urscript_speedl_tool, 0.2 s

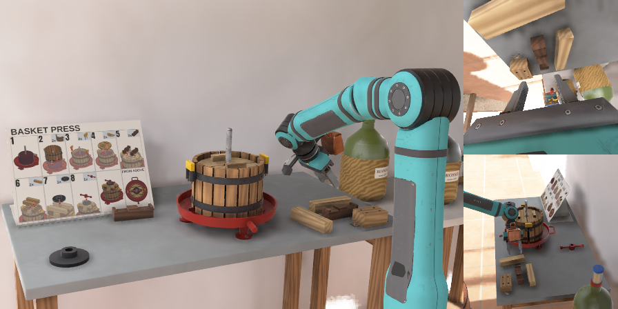R 320 528 1724, 57 75 33, -50 0 87, 54. Base. Camera 660, 1 26 97, 100 -4 0

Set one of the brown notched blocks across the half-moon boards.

speedl(in_tool([0.019, 0.020, 0.140, 0.00, 0.00, 0.00]), a=5)
rq_move(130)
set_base([0.000, 0.000, 0.00])
